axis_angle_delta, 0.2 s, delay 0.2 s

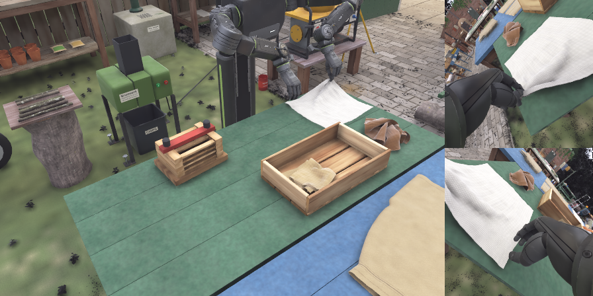R 430 -96 54, -3 -1 -100, 100 0 -3, 22, tips 12 22 104, 18 57 105, 3 56 105, -11 56 102, -24 58 92. L 444 131 70, -9 0 -100, -99 5 9, 0, tips 17 -50 98, 19 -54 107, 4 -34 100, -11 -39 102, -23 -41 92. Base. Camera 1434 -1149 858, -67 44 -60, 59 81 -6

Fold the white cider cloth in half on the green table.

right position: -0.2 0.4 -1.6; rotation: -0.05 -0.71 -0.71 1.9; gripper: 3.2; thumb: 0.0 -0.6 0.0; index: 0.0 0.6 0.0; middle: 0.0 0.6 0.0; ring: 0.0 0.7 0.0; little: 0.0 0.6 0.0
left thumb: 0.5 -3.0 -2.9; index: -0.4 4.0 -2.2; middle: 0.0 0.3 -0.3; ring: 0.0 -0.1 0.0; little: 0.0 0.0 0.0
base: 0.0 0.0 0.0
